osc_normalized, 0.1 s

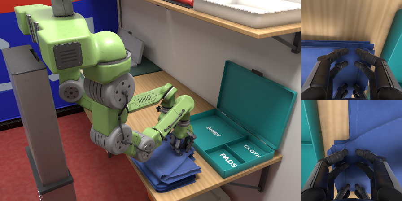R 471 -60 70, 0 0 -100, -100 0 0, 17, tips 18 -15 147, 18 17 147, -18 17 147, -18 -15 146. L 472 70 70, 0 0 -100, 100 0 0, 15, tips 18 16 147, 18 -16 146, -18 -17 146, -18 15 146. Base. Camera -188 -881 920, 45 75 -48, 86 -52 -1

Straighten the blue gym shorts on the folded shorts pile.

[0.033, -0.001, -0.005, 0.000, 0.000, 0.000, 0.75, 0.000, 0.000, 0.000, 0.000, 0.000, 0.000, 0.000, 0.000, 0.000, 0.000, 0.000, 0.000, 0.030, 0.000, -0.005, 0.000, 0.000, 0.000, 0.75, 0.000, 0.000, 0.000, 0.000, 0.000, 0.000, 0.000, 0.000, 0.000, 0.000, 0.006, 0.001, 0.000, 0.000, 0.000]
